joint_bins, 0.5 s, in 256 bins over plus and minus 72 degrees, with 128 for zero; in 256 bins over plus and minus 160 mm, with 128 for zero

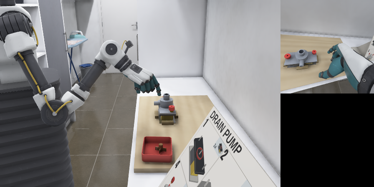R joints 12 18 125 -4 -97 61, 464 -342 1062, 32 17 -93, 59 -80 5, 55, tips 15 -1 125, 15 94 126, 7 44 74, -10 40 66, -21 39 59. Torso joints 431. Base. Camera 80 -1206 1390, 35 87 -33, 92 -38 -3

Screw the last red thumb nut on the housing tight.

122 125 141 118 118 147 145 128 128 128 128 128 128 128 128 128 128 128 128 128 128 128 128 128 128 128
